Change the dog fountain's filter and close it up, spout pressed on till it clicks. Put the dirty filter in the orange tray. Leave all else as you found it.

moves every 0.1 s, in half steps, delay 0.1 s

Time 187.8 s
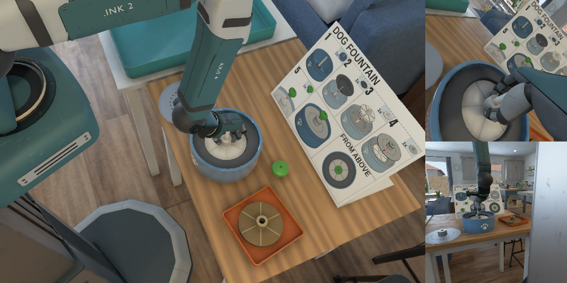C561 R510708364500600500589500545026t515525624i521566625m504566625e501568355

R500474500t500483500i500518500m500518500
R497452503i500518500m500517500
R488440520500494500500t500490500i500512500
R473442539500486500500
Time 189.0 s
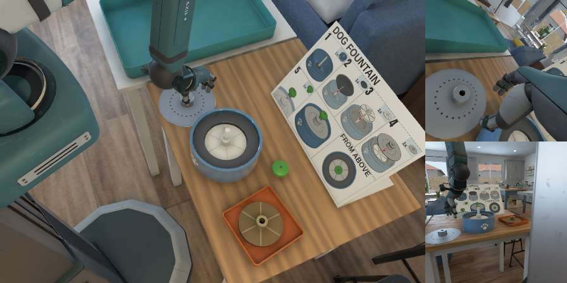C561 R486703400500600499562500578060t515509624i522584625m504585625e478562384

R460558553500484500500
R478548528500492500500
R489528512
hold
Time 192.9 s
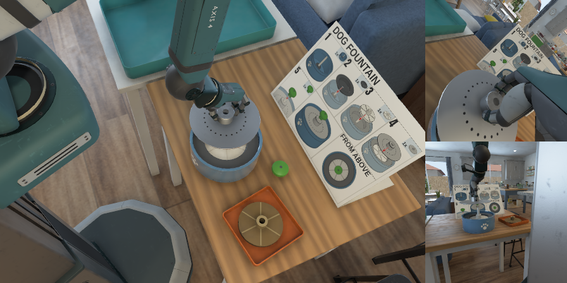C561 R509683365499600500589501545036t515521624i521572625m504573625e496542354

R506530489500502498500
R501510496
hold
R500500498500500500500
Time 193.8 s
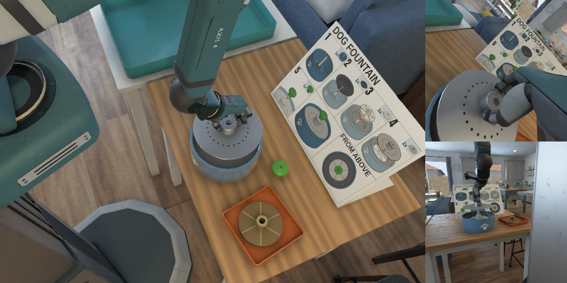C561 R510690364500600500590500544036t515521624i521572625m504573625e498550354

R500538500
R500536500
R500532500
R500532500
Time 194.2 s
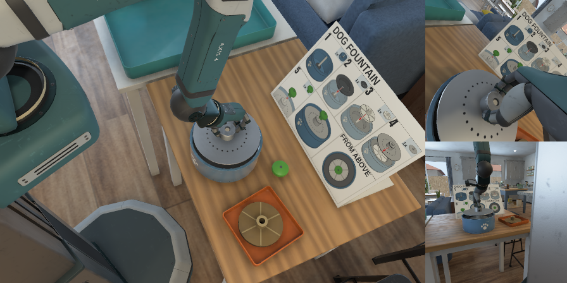C561 R510697364500600500590500544036t515521624i521572625m504573625e500558355

R500532500
R500526500
R498520500
R500510500
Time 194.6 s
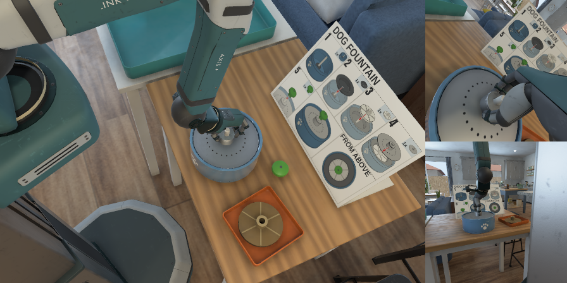C561 R510703364500600500590500544036t515521624i521572625m504573625e500564355

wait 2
R500502498t501516497i499489498m500495499
Rt500506499i500496499m500498499
Rt500499500i500501500m500501500
R500500500t500497500i500503500m500503500
R500498500t500495500i500505500m500505500
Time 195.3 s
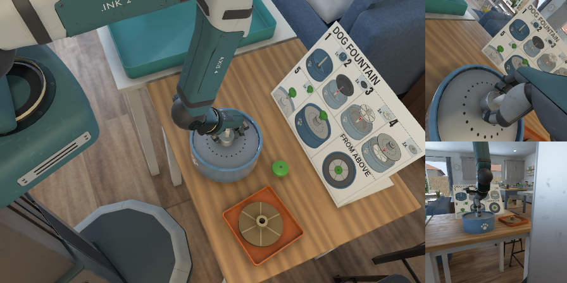C561 R510704364500600500590500544039t515519624i522573625m504574625e501564355

R500490500t500487500i500514500m500514500
R500472498i500511500m500511500
R507454497500502500500t500493500m501506500
R526438491500506500500
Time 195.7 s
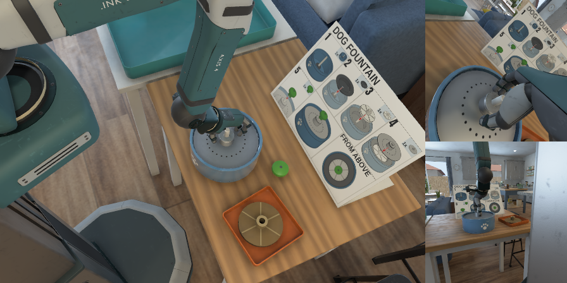C561 R510700364500600500590500544063t515508624i522586625m504586625e500559354

R549430482500510500500
R574446471500516500500
R590472462500518500500
R599500460500518500500
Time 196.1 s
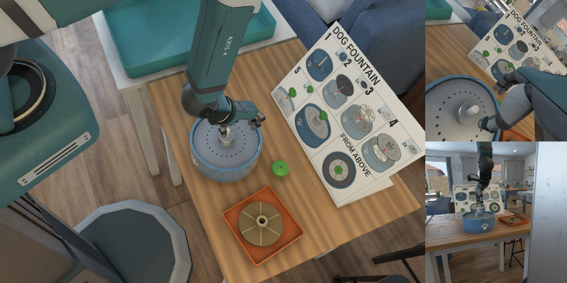C561 R521688359500600500593500536064t515507624i522586625m504586625e501547346

R597524460500516500500
R590544462500514500500
R581558464500512500500
R566574471500510500500
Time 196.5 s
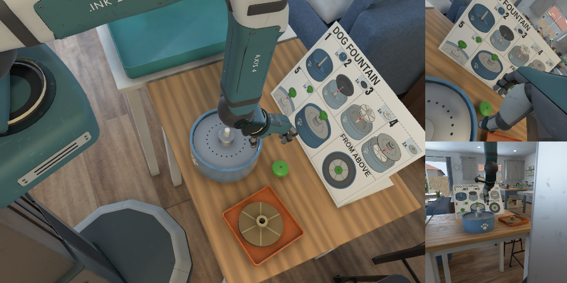C561 R541694352500600500597500525064t515507624i522586625m504586625e506555338

R548582478500508498500
R528572486
R512552492
R503528497
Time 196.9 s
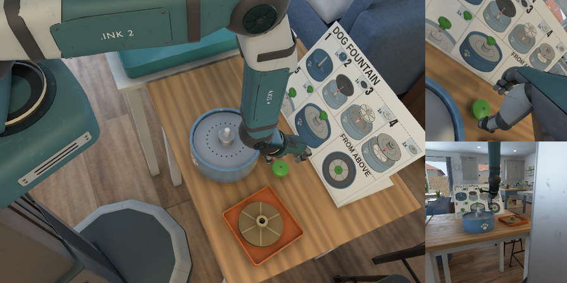C561 R550709348500600500598500521064t515507624i522586625m504586625e508571335

hold
R500502500500500500500
hold
hold
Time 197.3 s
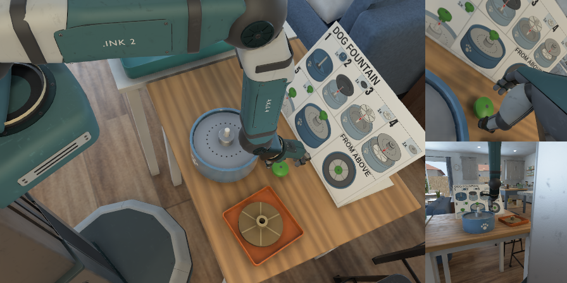C561 R550712348500600500598500521064t515507624i522586625m504586625e508572335

R498514500t500507500i500495500m500495500
R496528499
R498534500i500495500m500495500
R500532500t500504500i500495500m500495500
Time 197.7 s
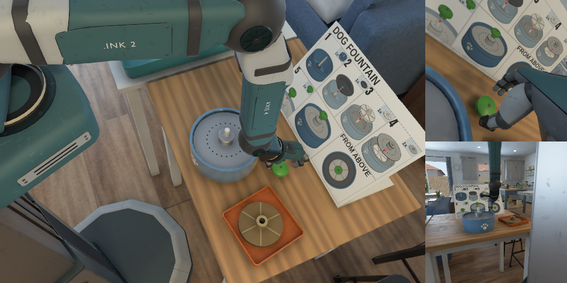C561 R550715348500600500598500521054t515512624i521582625m504582625e508577335

R500524500t500504500i500495500m500495500
R500516500t500504500i500495500m500495500
Rt500504500i500495500m500495500
Rt500504500i500495500m500496500
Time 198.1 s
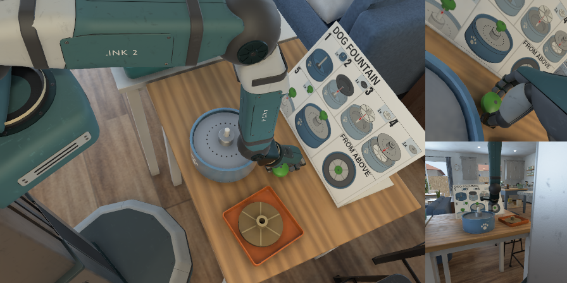C561 R550720348500600500598500521044t515517624i521576625m505576625e507580335

Ri500498500m500499500
Rt501516497i499491498m500496499
Rt502528493i499484496m500492498
Rt503531491i499481495m500490497
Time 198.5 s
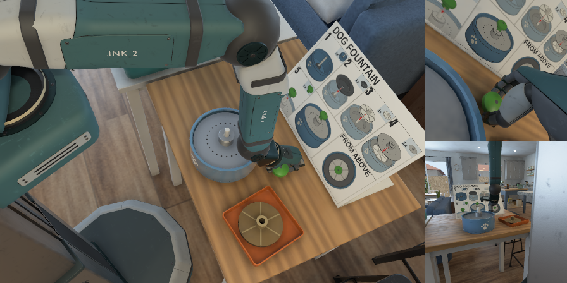C561 R550720348500600500598500521040t515519624i521574625m504575625e507580335

Rt503531491i499479495m500488497
R500498500
R500484500
R498466500t503531491
R493438503
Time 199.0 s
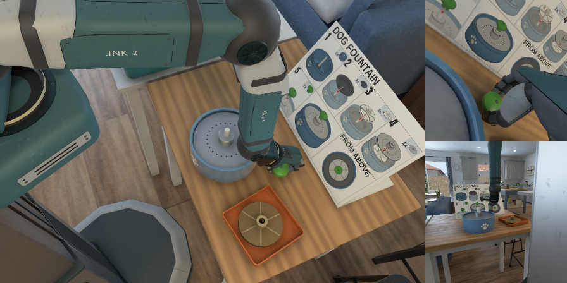C561 R550718348500600500598500521039t515519624i521573625m504574625e508577335

R487416505500498500500
R473402512500496500500
R457402517500494502500
R439410526500490502500
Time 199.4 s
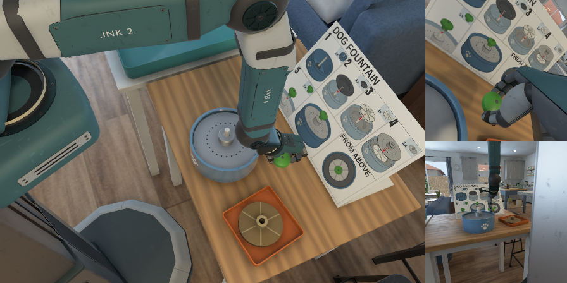C561 R546700349501600500597499522039t515519624i521573625m504574625e506558337

R424422531500488500500
R410438536500484500500
R401454540500482502500
R397474543500480502500
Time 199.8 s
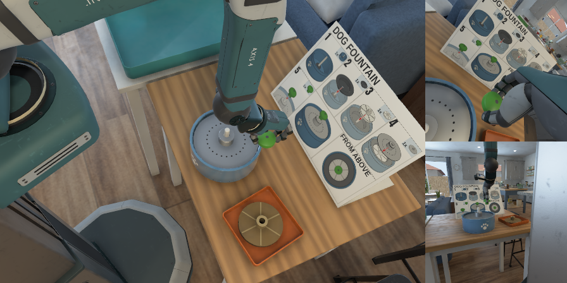C561 R529685355501600500595499532039t515519624i521573625m504574625e501543344

R401494542500480502500
R423512534500484502500
R450522522502490502500
R475518511
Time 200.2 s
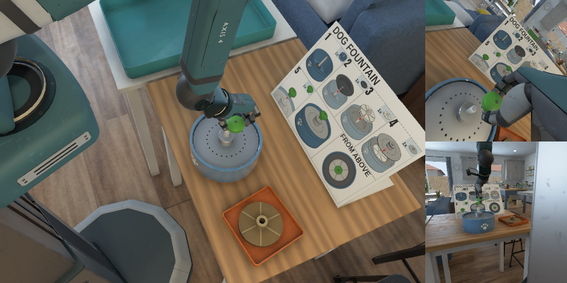C561 R512684363500600499590500543039t515519624i521573625m504574625e498545352

R490508506500498500500
hold
R500498502500500500500
R500500500
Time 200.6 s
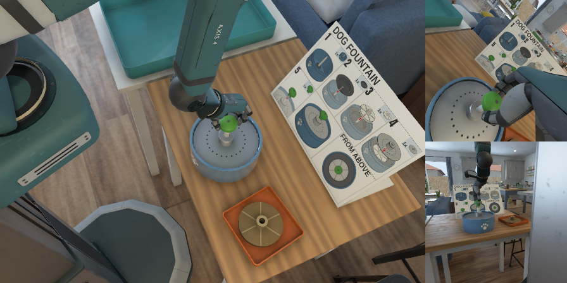C561 R510686364500600500590500544039t515519624i521573625m504574625e497546353

R500506502
R500512502
R500516502
R500520502
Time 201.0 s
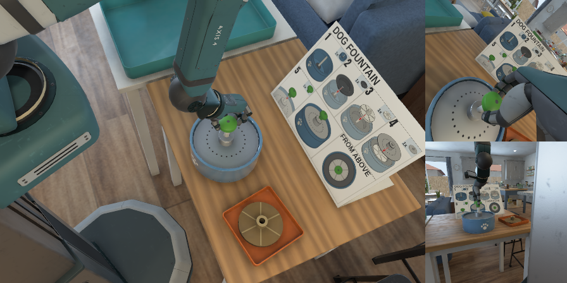C561 R510687364500600500590500544039t515519624i521573625m504574625e498548354

R500522500
R498524500
R498526500
R500524500
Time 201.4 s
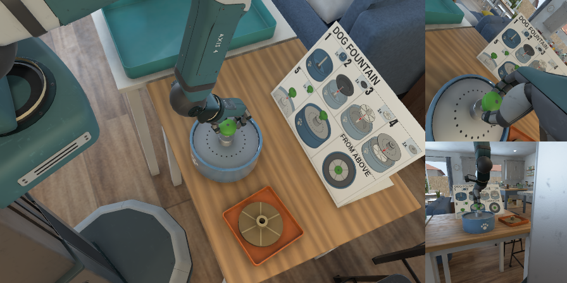C561 R510692364500600500590500544039t515519624i521573625m504574625e499552354

R500528500
R498530502
R498530502
R498528500
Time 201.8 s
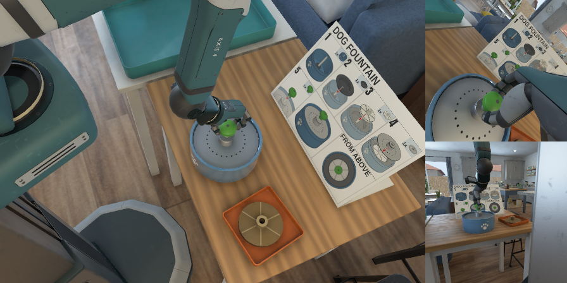C561 R510693364501600501590499544039t515518624i521573625m504573624e499553355

R498518500
R498506500
R498498500
R498492500
